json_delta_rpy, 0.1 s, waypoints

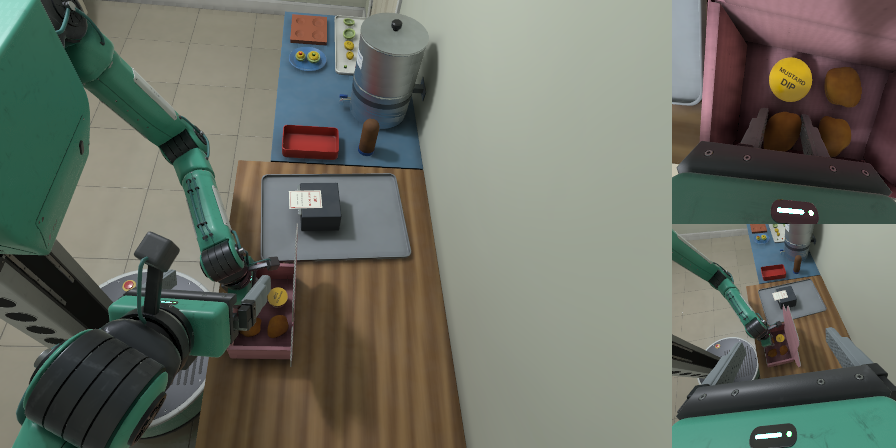R 441 -247 560, 21 72 -66, 98 -12 18, 110. L 440 -41 28, 29 2 -96, 0 -100 -2, 43. Base. Camera 540 -466 1043, 8 54 -84, 100 -1 9

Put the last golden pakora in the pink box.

{"right": {"position": {"x": 0.1, "y": -0.2, "z": 0.0}, "rotation": {"roll": -0.1, "pitch": -0.1, "yaw": 0.0}}, "left": {"position": {"x": -0.2, "y": -0.1, "z": -12.0}, "rotation": {"roll": -0.1, "pitch": 0.0, "yaw": 0.0}, "grip": 0.37}, "base": {"forward": -0.4, "left": -0.2, "turn_left": 0.0}}
